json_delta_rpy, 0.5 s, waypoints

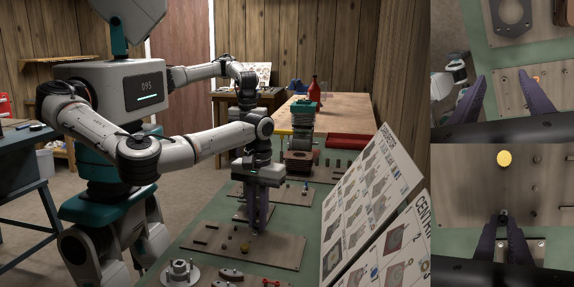R 506 -76 25, 0 0 -100, -99 14 0, 18. L 372 264 96, 0 0 -100, 100 3 0, 58. Base. Camera 732 -863 480, -38 88 -28, 92 39 -3

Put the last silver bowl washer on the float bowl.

{"right": {"position": {"x": 26.3, "y": -48.7, "z": -1.6}, "rotation": {"roll": -0.1, "pitch": 0.0, "yaw": 7.0}, "grip": 0.06}, "left": {"position": {"x": -0.5, "y": -0.1, "z": 0.4}, "rotation": {"roll": 0.0, "pitch": -0.1, "yaw": 0.0}}}
